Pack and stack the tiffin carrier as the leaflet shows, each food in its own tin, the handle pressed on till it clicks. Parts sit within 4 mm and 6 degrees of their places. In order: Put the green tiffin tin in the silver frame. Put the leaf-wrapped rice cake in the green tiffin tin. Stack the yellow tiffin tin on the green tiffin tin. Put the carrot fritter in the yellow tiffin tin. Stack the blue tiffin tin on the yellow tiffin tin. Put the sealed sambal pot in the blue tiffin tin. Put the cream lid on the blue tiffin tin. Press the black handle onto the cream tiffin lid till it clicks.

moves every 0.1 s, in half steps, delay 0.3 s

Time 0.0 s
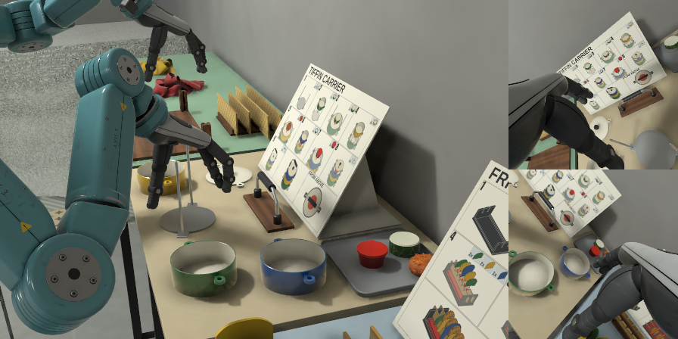C523 R472596461500600500585500553096t515488623i521606624m504606625e446590389 L458570548500600500415500447096t515512623i521394624m504394625e379549571

hold
Lt500501499i500498499
Lt500508497i500491496m500495498
Lt499515492i500485492m500486492
Lt499520487i500478485m500483488
Lt502517488m500484488
Lt499510491i500489490m500491492
Lt500505495i500494494m500492494
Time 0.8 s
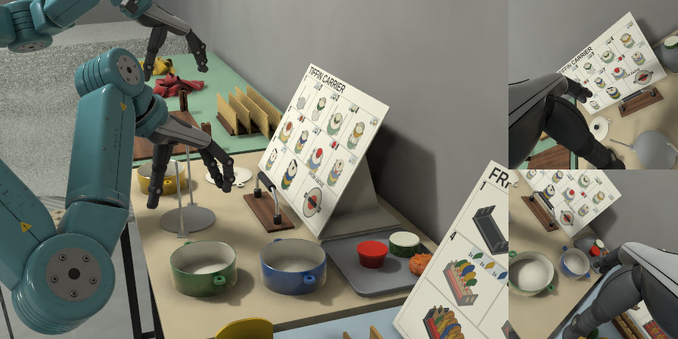C523 R472596461500600500585500553096t515488623i521606624m504606625e446590389 L459570548500600500415500447096t515516622i521392623m504391624e379549571

Lt499502497m500495496
Li500499498
Rm500498500
Ri498500500m500481499
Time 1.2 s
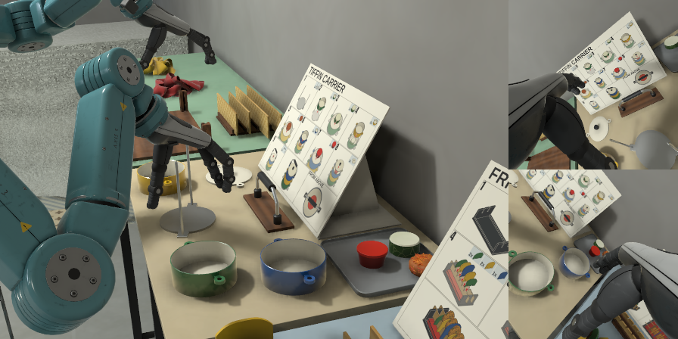C523 R472596461500600500585500553096t515488623i521606624m504606625e446590389 L458570548500600500415500447096t515535609i521372609m504374611e379549571

Ri496500500m500456485
Ri495500500m501444462
Rm502457456
Ri498500500m502480467
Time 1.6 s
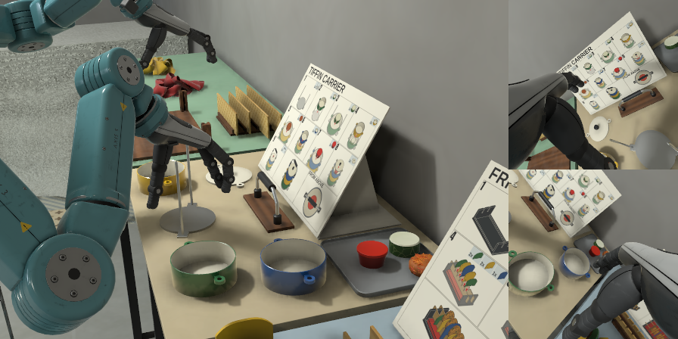C523 R472596461500600500585500553096t515488623i521606624m504602625e446590389 L458570548500600500415500447096t515536607i521370607m504369608e379549571

Rm501495486
Rm501498493
Rm500500495
B504497503
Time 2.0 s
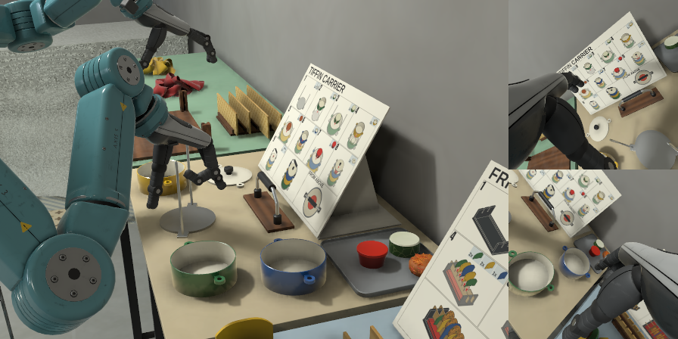C523 R472596461500600500585500553072t515488623i516604624m505546586e446590389 L458570548500600500415500447096t515536607i521370607m504369608e379549571

B513489510
B525480518
B535472525
B541467530
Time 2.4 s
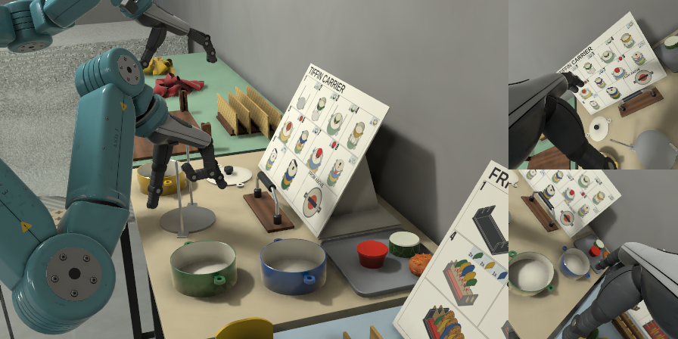C523 R472596462500600500585500553072t515488623i516605624m506543575e447590389 L458570549500600500415500447096t515536607i521370607m504369608e380549571

B543466531
B540468529
B532474524
B521483516
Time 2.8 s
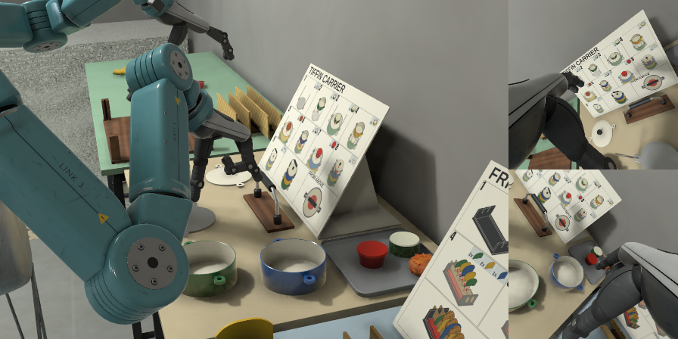C523 R490596468500600500581500559072t515488623i516605624m506543574e469590394 L470570554500600500419500441096t515536607i521370607m504369608e389549571

B509493507
hold
hold
hold
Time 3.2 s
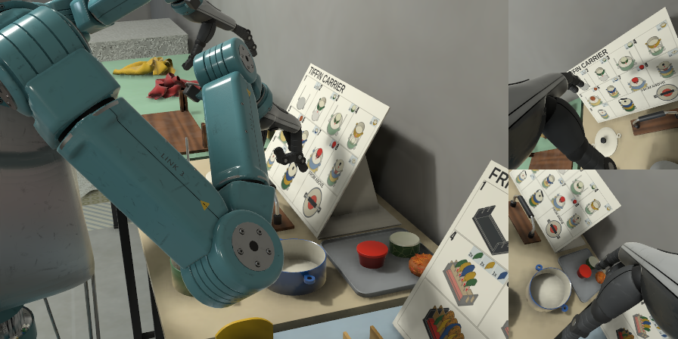C523 R506597475500600500577500564072t515488623i516605624m506543574e492590401 L480570560500600500423500436096t515536607i521370607m504369608e399549571

hold
hold
hold
hold
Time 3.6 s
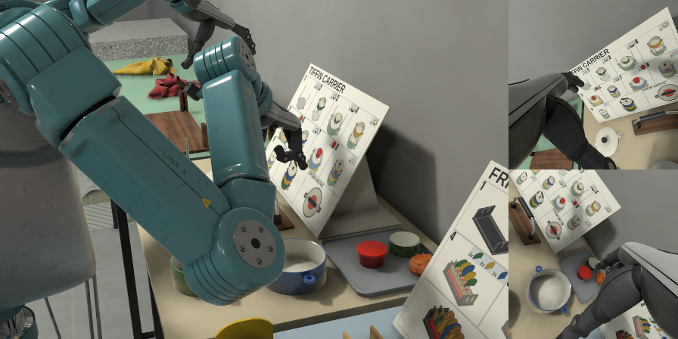C523 R506596476500600500576500565072t515488623i516605624m506543574e492590401 L480570560500600500424500435096t515536607i521370607m504369608e399549571

R500510500e498514504 L501510502e507528496
R501528502e496534508 L501528502e517564489
R501544502e496552508 L502546499e520588487
R503548501e496556508 L502550499e522590486
R500544500e497556509 L500546500e522586486
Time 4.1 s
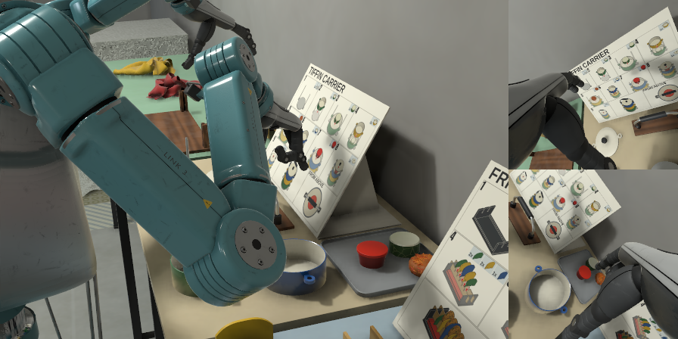C523 R507596476500600500576500565072t515488623i516605624m506543574e492591401 L480570560500600500424500435096t515536607i521370607m504369608e399551570

R497534499e500550514 L500534500e524574486
R499518498e499532513 L499516498e522552483
Re497512507 Le513526487
R499498498
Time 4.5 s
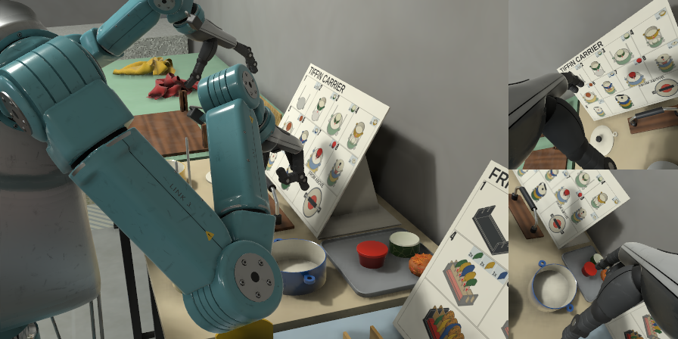C523 R507607476500600500576500565072t515488623i516605624m506543574e491602402 L481581560500600500424500435096t515536607i521370607m504369608e403570568

hold
hold
R521498513500506500500t500501500i499499500 L497504478500506500500t500499501i500501501m500501501e497498502
R542498523500512500500t500506501i499494501 L494510451500512500500t500495505i500507506m500505505e494494506
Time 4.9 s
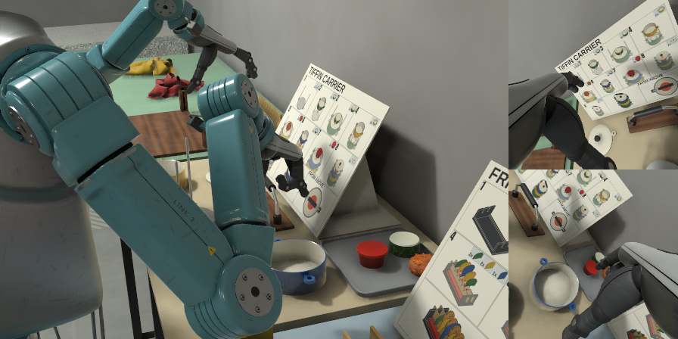C523 R507609476500600500576500565072t515488623i516605624m506543574e491607404 L480582560500600500424500435096t515536607i521370607m504369608e406577565

R563508533500518500500t500511501i500489501 L492528431500516500500i500510509e489492512
R577524540500522500500t500515501i500486501 L491546422500518500500i500505504m500506504e486494512
R582534544500522500500t500507501i500493501 L491556417498520501500t500497503i500505504m500506505e491510501
R582538544502522499500t501521501i501480501m500500498 L489560418498520501500t500497502m500505504e497528488
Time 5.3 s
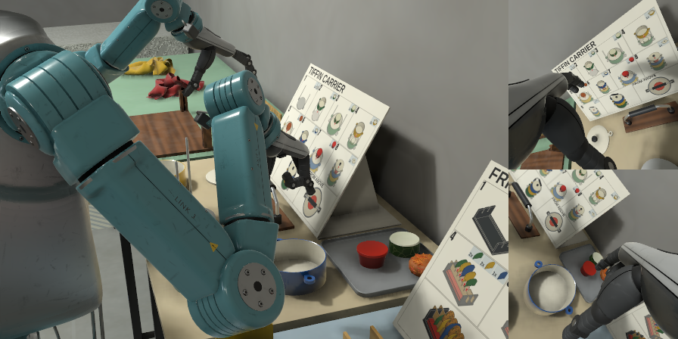C523 R511608478500600500579500562069t515490623i515603624m506543574e492606407 L480583555500600500421500439096t515535608i521372608m504371609e405576566

R582540544502524499500t500503500i500497500m500500501 L491564417498520501500t500497502
R582542544501524497500t500511500i500490500m500500499 L492562419500518500500t500497502
R581544542501522497500t499495499i499507499m500500501 L492564419500518500500t501500500i500501501m500502501
R581544542501522497500 L490564420499518498500t500496502i500504502m500503501
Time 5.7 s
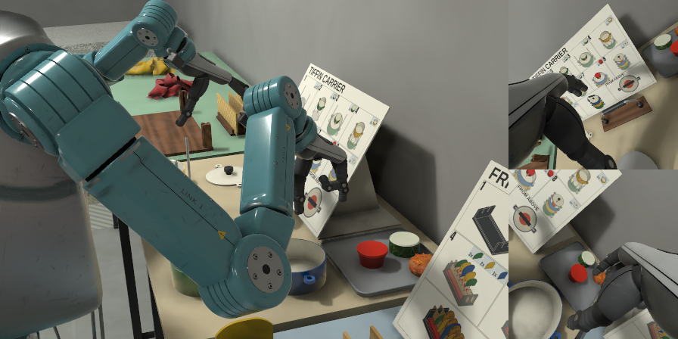C523 R525614486499600500587501550051t515502625i515591626m506543574e494605415 L478593540500600500414500449096t515530612i521379614m504377615e404578566

R581542542502522499500 L490564420497520499500t500500499i500501500m500501500
R579544543502522499500 L491564422498520501500t500499500i500499499m500499499
R579544543501522497500 L491564422500518500500
R575542541501522497500t500499500 L490564420500518500500e505530468
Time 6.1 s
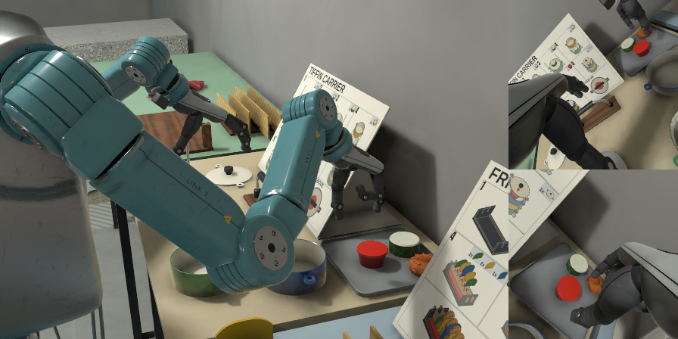C523 R543623495499600499594501535040t515510625i515584626m506543574e496602425 L476606523500600501408500461096t515528614i521381616m504380617e404587560

R563534533501518497500 L490564420500520500500e505526468
R545524525501514497500 L491560425500518500500
R525512512 L492550438500514500500
R508504504 L494536456499510498500
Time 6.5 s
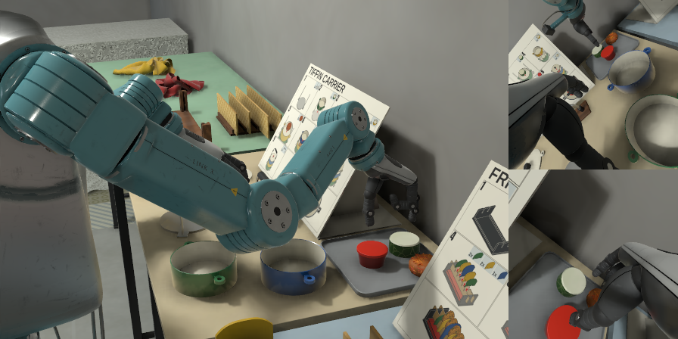C523 R562633505499600499599501517045t515506624i515588625m506544574e498595440 L474622504500600500403500475096t515526615i521381616m504380616e405594553

L499518477499506498500
R500500500502500499500 L499506491
hold
hold
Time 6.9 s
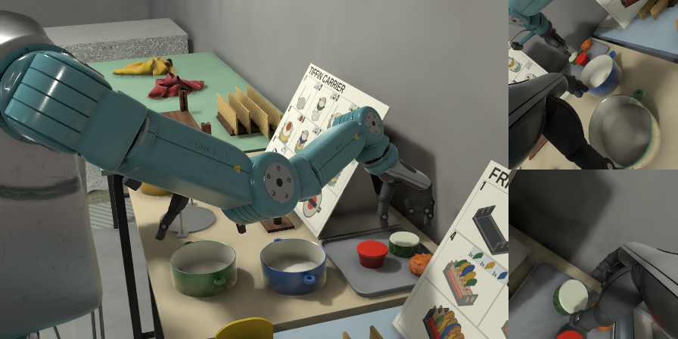C523 R568636508499600499599501511046t515505624i515588625m506544574e499590447 L472631492500600501401500485096t515526614i521381616m504380616e406599546

L501522502
L503544501
L503552501
L503544501
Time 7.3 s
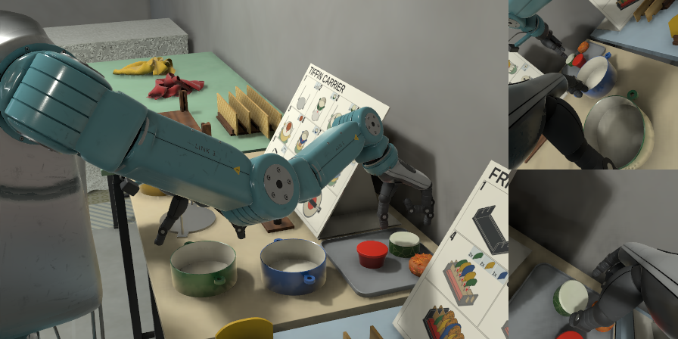C523 R568636508500600500599500511046t515505624i515588625m506544574e499590447 L472633490500600500401501487096t515526614i521381616m504380616e406600546

L500528500
hold
hold
hold
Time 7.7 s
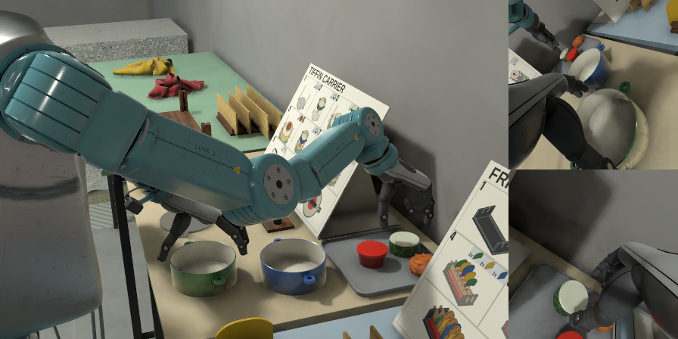C523 R568636508500600500599500511046t515505624i515588625m506544574e499590447 L472642490500600500401500487096t515526614i521381616m504380616e403603544

L500502500t500496503i500505504m500505504
Lt500489507i500510507m500511507
L500502500t500494504i500502501m500501500
Lt500502498i500503501m500501500
Lt500504497i500503501m500504503
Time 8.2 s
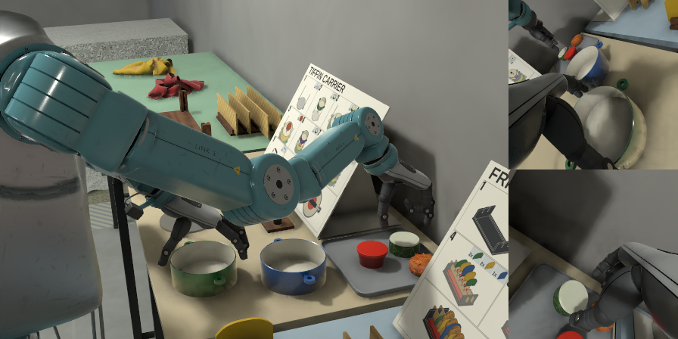C523 R568636508500600500599500511046t515505624i515588625m506544574e499590447 L472644490500600500401501487096t515526615i521381616m504380617e402603544

Lt500499499i500507503m500503502
Lt500492503i500510504m500505501
L500498500t500487505i500512504m500504500
L500484500e509490506
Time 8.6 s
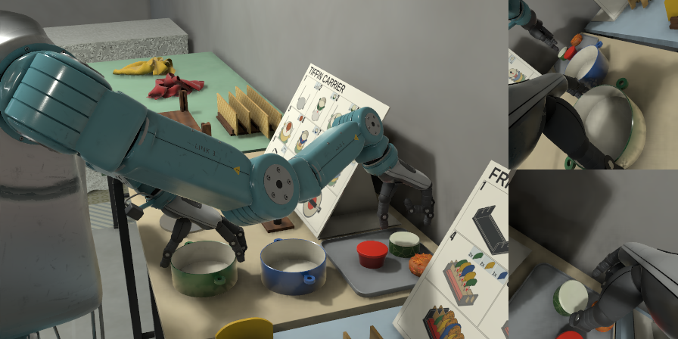C523 R568636508500600500599500511046t515505624i515588625m506544574e499590447 L472644490500600500401500487096t515524616i521386619m504385620e402603544

L498464501t500489504i499511504m500503501
L499436503i499512504m500503501
L500412507500502500500t500492502m500504501
L497398514500504500500i499515505
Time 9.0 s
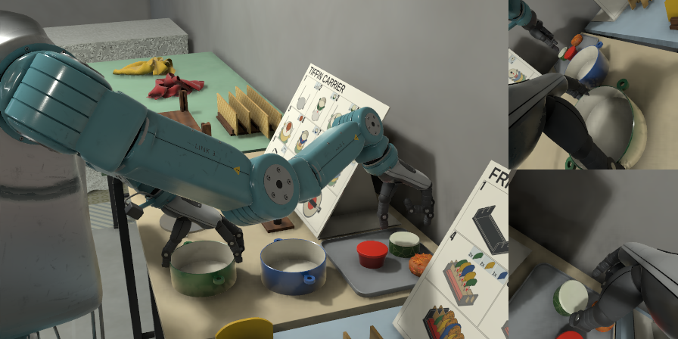C523 R568636508500600500599500511046t515505624i515588625m506544574e499590447 L472643490500600500401500487096t515519618i522390621m504390622e403602545

L494396523501506502500e526456528
L493398536501510502500e518450538
L489404548500512500500t498493502i499513504e504452545
L484416563498514501500e483454554
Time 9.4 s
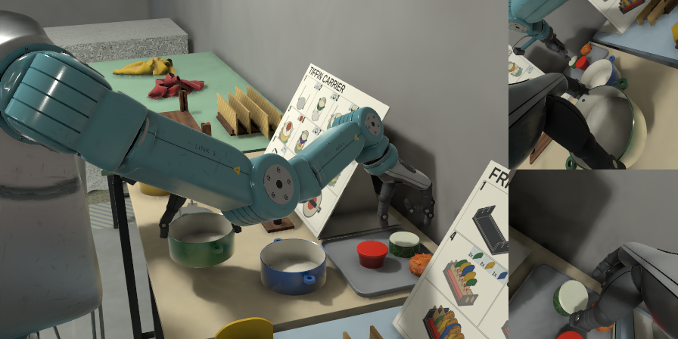C523 R568636508500600500599500511046t515505624i515588625m506544574e499590447 L472626491501600500401501488096t516518619i522388621m504390622e407597547

L482428574501518502500i499514504
L480442585501522502500
L477456595500524500500
L476470600500524500500t498493501m501504501
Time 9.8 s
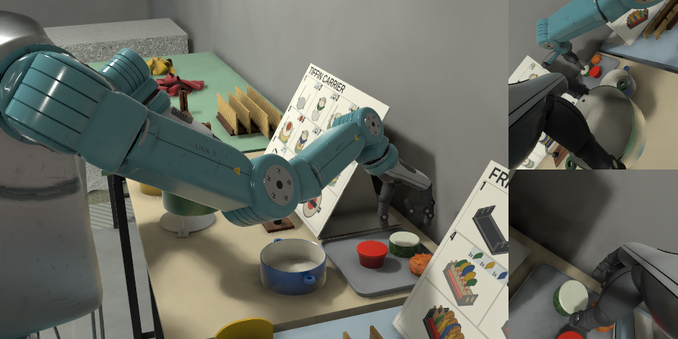C523 R568636508500600500599500511046t515505624i515588625m506544574e499590447 L469606501500600500400500497096t516518619i522388621m504390622e408587557

L475482603500524500500
L475494603500526500500
L474502602500526500500
L479504591500522500500
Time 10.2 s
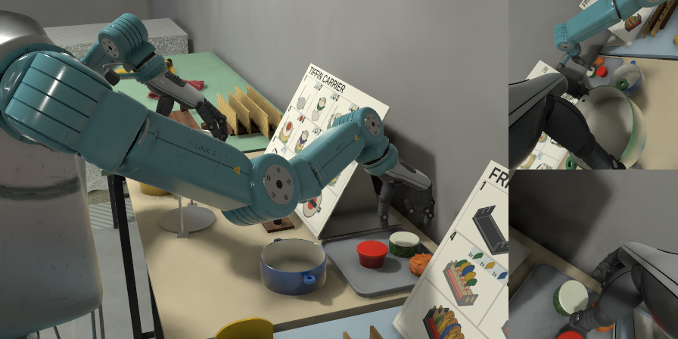C523 R568636508500600500599500511046t515505624i515588625m506544574e499590447 L465597521500600500401500514096t516518619i521389621m504390622e394580570

L482506574500518500500
L489504548501512502500
L493502529501506502500
R500500500 L498500516
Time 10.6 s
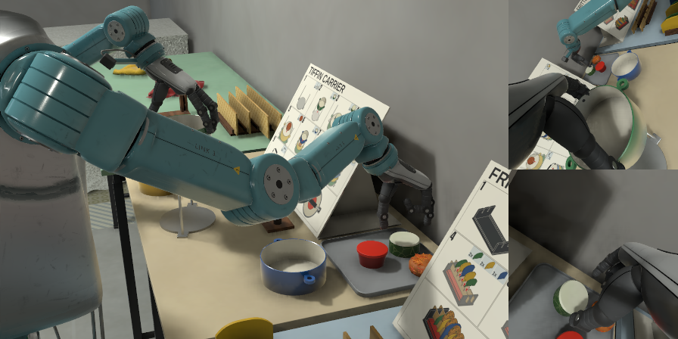C523 R568636508500600500599500511046t515505624i515588625m506544574e499590447 L460596542500600500405500532096t515518619i522389621m504390622e376576576

L498500508500502500500t498494501i499514504
L499500503
hold
hold
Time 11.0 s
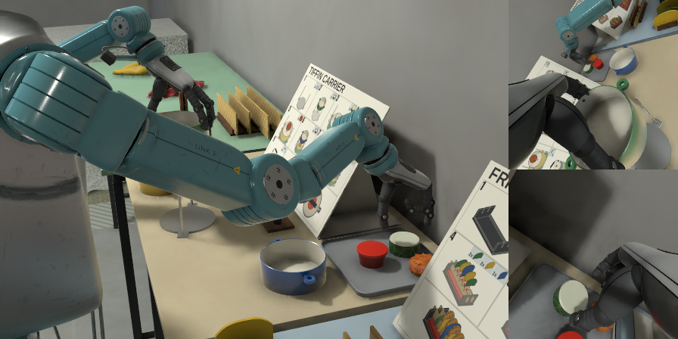C523 R568636508500600500599500511046t515505624i515588625m506544574e499590447 L458597549500600500407500537096t515518619i522389621m504390622e372575577

R499508503 L501524497502500499500
R499518503 L501548497
R501526504 L499556498t500494502i499514504m500504501
R499530503 L500548500
